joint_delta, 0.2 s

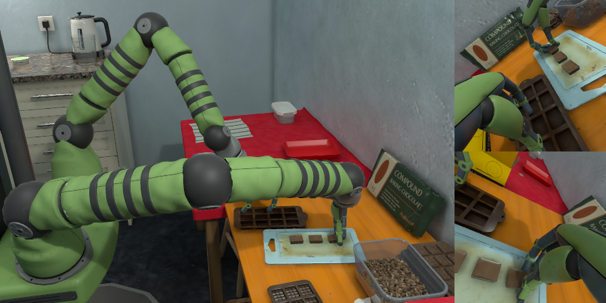R joints 19 65 39 64 -29 45 -58, 792 -145 23, 4 -3 -100, 38 92 -1, 18, tips 14 20 147, 23 60 144, 6 47 143. L joints -18 41 6 117 -108 29 109, 594 15 41, -1 0 -100, -99 15 1, 39, tips 16 -2 145, 15 -79 143, 6 -34 81. Torso joints 271. Camera 373 -1097 718, 12 91 -40, 99 -14 -4

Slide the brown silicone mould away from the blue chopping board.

R500499499502499498501485t501502500i499495499m500500500 L503514499478502493490500t500500500i500500500m500500500
